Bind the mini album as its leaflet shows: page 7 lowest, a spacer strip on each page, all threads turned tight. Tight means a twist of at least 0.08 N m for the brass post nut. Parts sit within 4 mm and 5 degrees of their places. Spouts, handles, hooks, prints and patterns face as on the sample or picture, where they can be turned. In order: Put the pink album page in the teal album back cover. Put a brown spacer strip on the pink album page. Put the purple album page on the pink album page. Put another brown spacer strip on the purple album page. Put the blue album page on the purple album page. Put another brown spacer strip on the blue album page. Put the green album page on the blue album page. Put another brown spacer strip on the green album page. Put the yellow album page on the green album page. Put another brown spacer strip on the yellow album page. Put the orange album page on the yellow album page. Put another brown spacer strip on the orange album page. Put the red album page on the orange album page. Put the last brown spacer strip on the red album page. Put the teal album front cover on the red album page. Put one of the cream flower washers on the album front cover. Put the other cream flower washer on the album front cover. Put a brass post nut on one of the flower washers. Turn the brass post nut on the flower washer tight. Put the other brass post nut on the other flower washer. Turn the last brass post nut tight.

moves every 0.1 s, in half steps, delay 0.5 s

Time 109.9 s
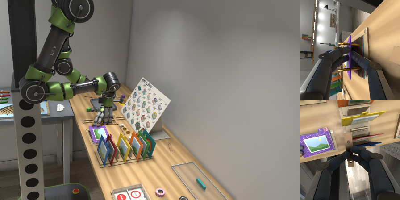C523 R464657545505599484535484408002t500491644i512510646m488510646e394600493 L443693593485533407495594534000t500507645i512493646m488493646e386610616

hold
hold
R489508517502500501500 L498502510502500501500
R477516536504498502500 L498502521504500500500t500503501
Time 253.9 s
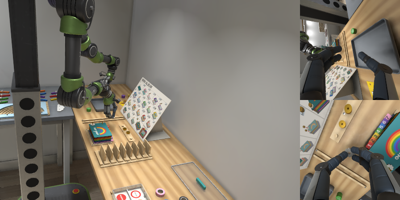C523 R462679605518598502453510412008t500486645i512510646m488511646e429610507 L436670696481550416503586551040t500529646i512472647m488472647e410593663

hold
hold
hold
R509504493497500501500
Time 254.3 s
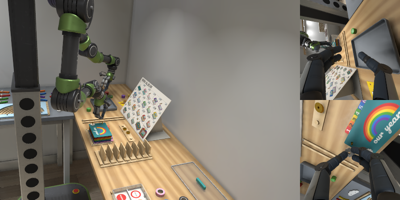C523 R448678597504599513449513415008t500486645i512510646m488511646e428607491 L436670696481550416503586551040t500529646i512472647m488472647e410593663

R518508488
R523510486497498501500
R521510487497498501500
R515512489
R508514492
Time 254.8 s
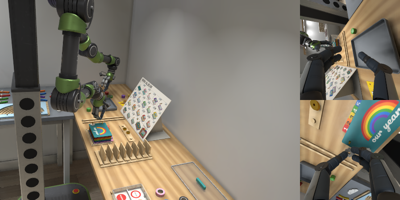C523 R447679597503599513448513415008t500486645i512510646m488511646e428607490 L436670696481550416503586551040t500529646i512472647m488472647e410593663

R502516496
R499518497
R498520499t500506497i500498499m500497499
R499522497t500499499i500504500m500504500
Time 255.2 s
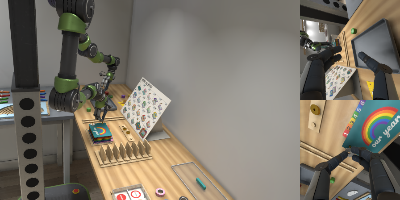C523 R450680595502599512449511415008t500486645i512510646m488511646e427607490 L436670696480550416503586551040t500529646i512472647m488472647e410593663

Rt500493500i500509501m500508500
R499508497500500500500t500492501i500509501m500509501
Rm500506501
Rt500497500
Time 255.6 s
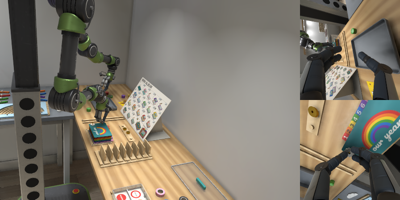C523 R451683594502599511449510415008t500486645i512510646m488511646e426607491 L436670696481550416503586551040t500529646i512472647m488472647e410593663

hold
Ri500504501
R499494497m500502500
R499482497i500504501
